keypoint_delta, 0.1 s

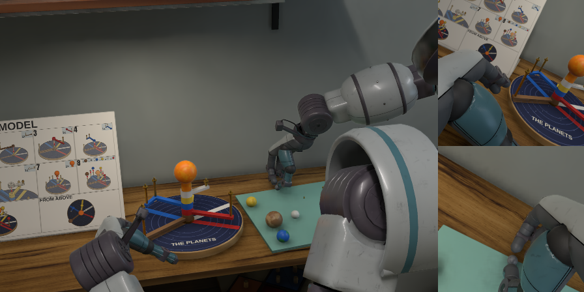R 156 737 1379, -13 95 -28, -33 23 92, 10, tips 25 37 134, 26 80 136, 9 55 93. L -164 654 978, 52 61 60, 72 5 -69, 119, tips 21 14 152, 30 -130 154, 6 -130 155. Base. Camera 757, -1 40 92, 100 2 0

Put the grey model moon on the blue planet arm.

R511507506474493493482493485t500500500i500500500m500499500 L500500500t500500500i500500500m500500500 B500500500
